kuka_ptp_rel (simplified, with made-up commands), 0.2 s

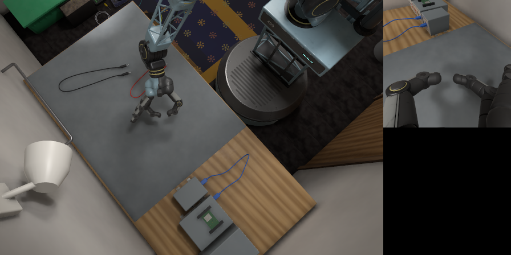R joints 24 46 -2 111 -100 -52 121, 731 -88 105, 43 63 -65, 82 -58 -1, 24, tips 0 -24 158, 30 125 157, 0 23 160, -30 124 157. Torso joints 474. Camera 831 188 1207, -13 -14 -98, -74 67 0

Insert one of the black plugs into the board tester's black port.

PTP_REL {A1 1.25, A2 3.01, A3 -2.93, A4 -7.76, A5 -9.42, A6 -6.71, A7 2.14}
